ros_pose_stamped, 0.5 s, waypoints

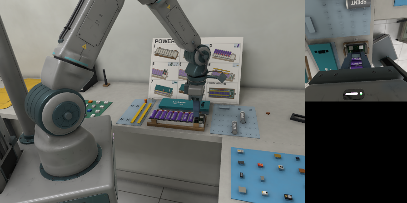R 494 194 56, 0 0 -100, -46 -89 0, 28. Base. Camera 221 -528 501, 13 88 -46, 98 -19 -8
pose: {position: {x: 0.4937, y: 0.1940, z: 0.0555}, orientation: {x: 0.972, y: -0.235, z: 0.002, w: 0.001}}
gripper: {position: 0.0284}
base: {forward: 0.0000, left: 0.0000, turn_left: 0.000}

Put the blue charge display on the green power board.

pose: {position: {x: 0.4945, y: 0.1925, z: 0.0517}, orientation: {x: 0.972, y: -0.236, z: 0.002, w: 0.001}}
gripper: {position: 0.0191}
base: {forward: 0.0002, left: 0.0000, turn_left: 0.000}
